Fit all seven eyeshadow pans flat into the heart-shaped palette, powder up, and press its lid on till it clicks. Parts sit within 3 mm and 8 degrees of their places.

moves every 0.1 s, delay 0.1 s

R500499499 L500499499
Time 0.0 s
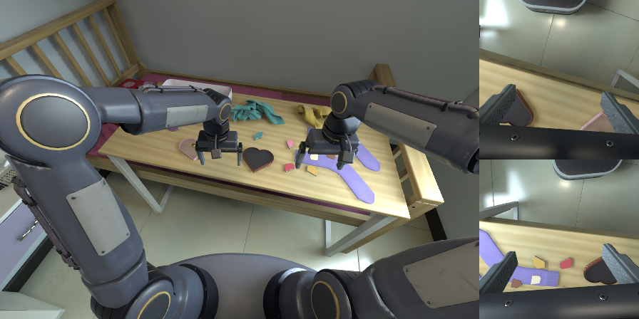C553 R555621332500600500400500504110e577536261 L482636347500600500400500504110e440540292

B504500500
B515502500
B530503499
B544505499
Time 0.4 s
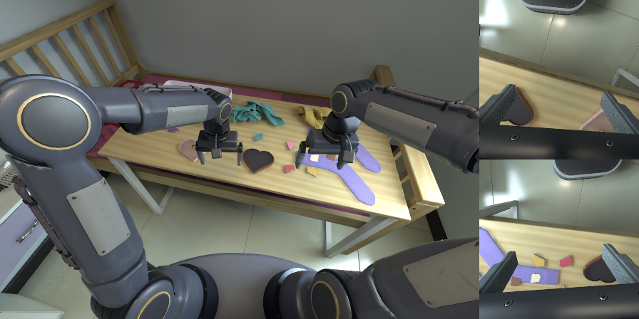C553 R555620333500600500400500504110e577537261 L482636348500600500400500504110e440540292

B553505499
B558506499
L499500500 B559506499
B557506499
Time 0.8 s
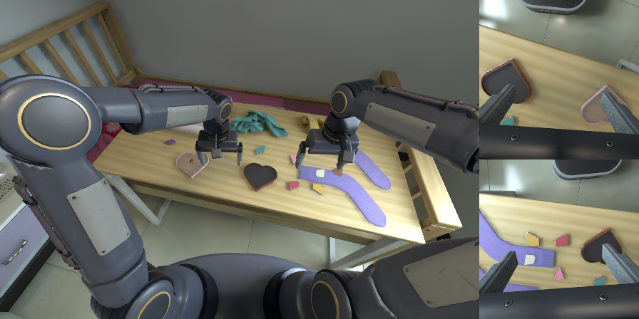C553 R555621332500600500400500504110e577536258 L482636347500600500400500504110e440540289

B549505499
B539504499
R499499497 B524503500
hold
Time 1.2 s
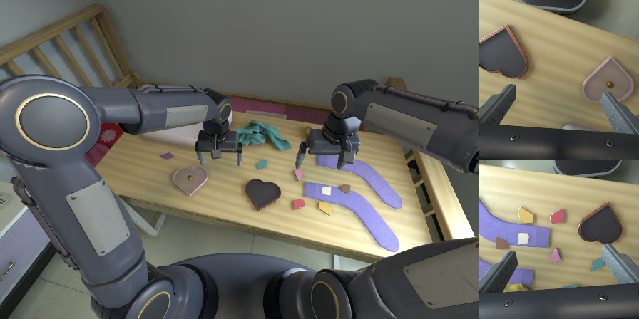C553 R555621331500600500400500504110e577536258 L482636346500600500400500504110e440540289

hold
hold
hold
hold
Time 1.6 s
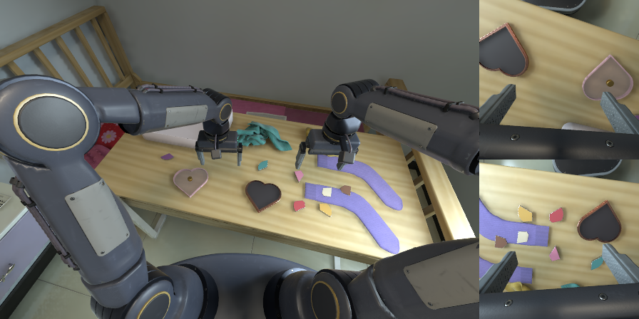C553 R555621332500600500400500504110e577536261 L482636347500600500400500504110e440540292

hold
hold
R501499498500499500500 L498500500500499500500
R511500495500494500500 L490506505500491500500
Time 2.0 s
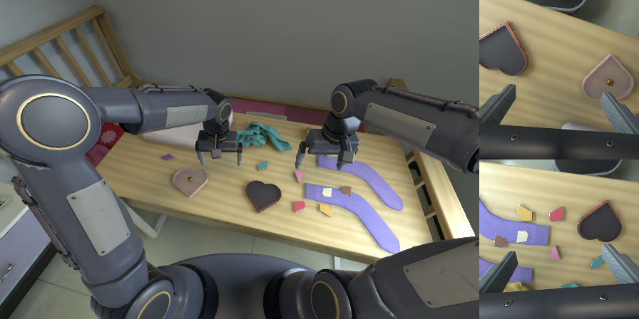C553 R555621332500600500400500503110e577536261 L482636347500600500400500504110e440540292

R524501491500488500500 L480513512500482500500
R539502484500481500500 L468520520500471500500
R550502480500475500460 L458525527501462500460
R555501478500472500460 L453529530500457500460
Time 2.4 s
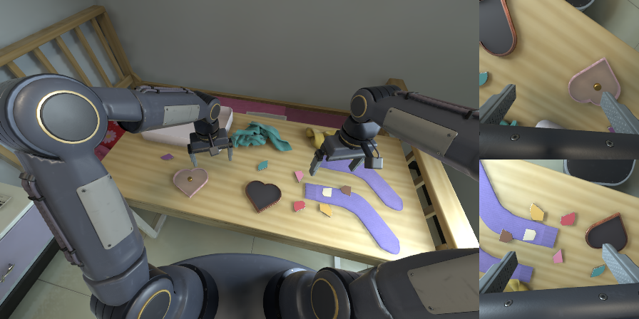C553 R567622327500600500402500482110e578536256 L472643354500600500404500471110e440542295

R554501479500471500460 L454529530500458500460
R555502479500471500500 L454529530501458500500
R557502478500471499461 L453529530501457500500
R555502478501472499500 L455528529501458500460
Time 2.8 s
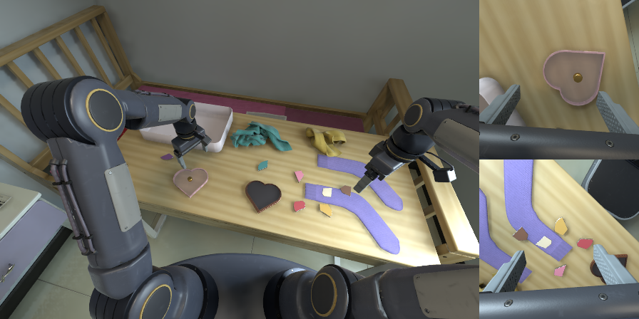C553 R591623318499600500417499444080e577536247 L452656367500600500440500420092e439549305

R555502478501471499500 L454529530501458501465
R554502479500471499500 L454529530500459501500
R556502479500471499500 L453529530500458500500
R556502479500471500500 L454528530501458500500
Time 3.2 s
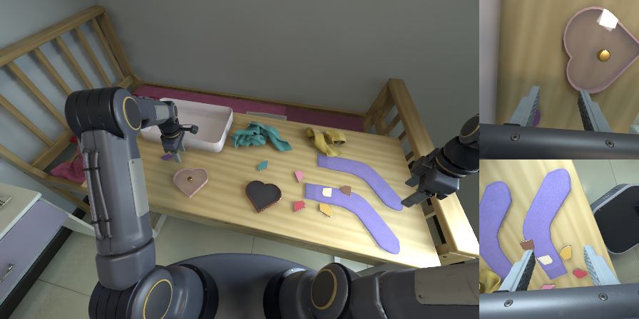C553 R614624310500600500447500415063e576535247 L433668380500600499498499400049e438560317

R556502478500471500500 L455526529501459500500
R554502478500471499500 L465522523501467500500
R554502478500471499500 L473518516501475500500
R544502483500477499500 L487509508501487500500
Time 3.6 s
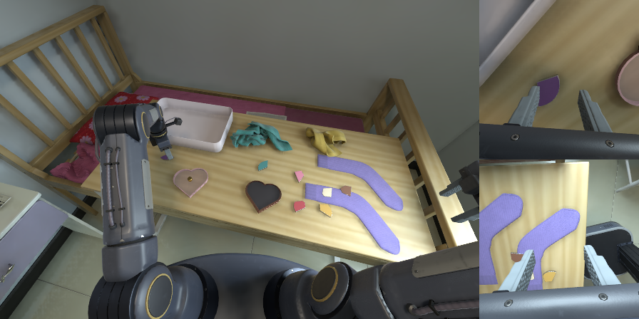C553 R638625300499600500487500401063e581537254 L416679391500600500550499413049e434577327

R532501487500483499500 L496502502
R515500493500491499500
R504499497 L499499499
hold
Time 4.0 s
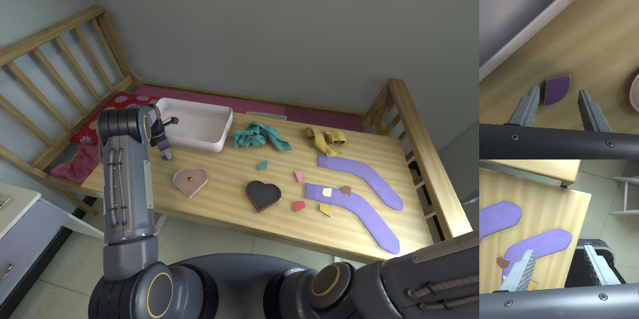C553 R650626296500600500507500400063e585540260 L414681393500600500556500417049e433581329

R499499500500500500500
hold
hold
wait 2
R499499498
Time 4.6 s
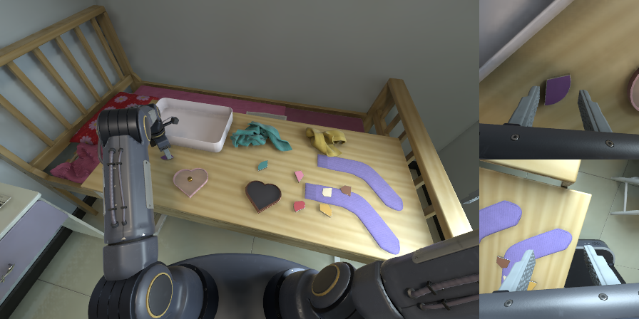C553 R650625296500600500507500400063e586540260 L414681393500600500556500417049e433581329

L499499499
R499499498
hold
L500499499
hold
